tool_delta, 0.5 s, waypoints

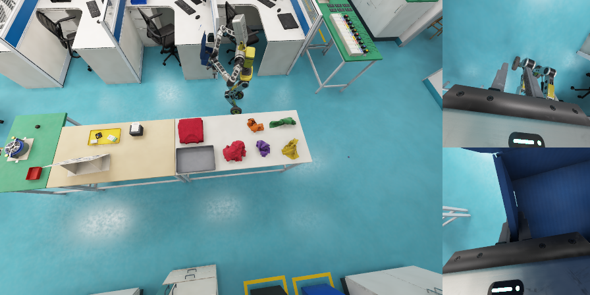R -125 1516 1701, -49 87 9, 18 0 98, 9. L -28 1479 1469, 0 100 0, -3 0 100, 32. Base. Camera 1682, 3 94 34, 100 -4 0

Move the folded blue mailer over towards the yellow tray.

R500500499500500500498 L499499500500500501500 B629502526
